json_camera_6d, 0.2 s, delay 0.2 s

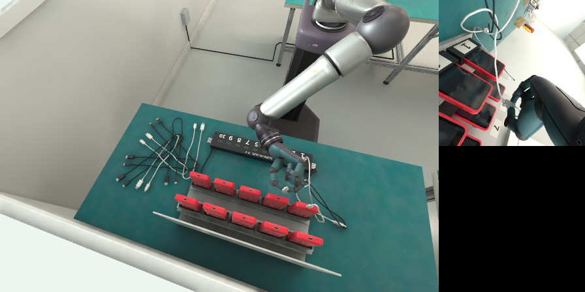R 185 129 556, -24 90 -35, 97 19 -17, 1, tips 17 34 106, 19 56 108, 7 45 63, -10 43 57, -22 42 51. Base. Camera 754, -6 -45 -89
{"arm": {"position": [0.185, 0.129, 0.556], "rotation": [0.084, 0.381, 0.921, 0.966, 0.194, -0.168], "gripper": 0.001, "thumb": [0.017, 0.034, 0.106], "index": [0.019, 0.056, 0.108], "middle": [0.007, 0.045, 0.063], "ring": [-0.010, 0.043, 0.057], "little": [-0.022, 0.042, 0.051]}, "base": [0.000, 0.000, 0.000]}

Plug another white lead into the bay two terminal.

{"arm": {"position": [0.172, 0.147, 0.565], "rotation": [0.083, 0.384, 0.920, 0.966, 0.195, -0.169], "gripper": 0.000, "thumb": [0.018, 0.043, 0.102], "index": [0.021, 0.046, 0.102], "middle": [0.007, 0.045, 0.063], "ring": [-0.010, 0.043, 0.057], "little": [-0.022, 0.042, 0.051]}, "base": [0.000, 0.000, 0.000]}
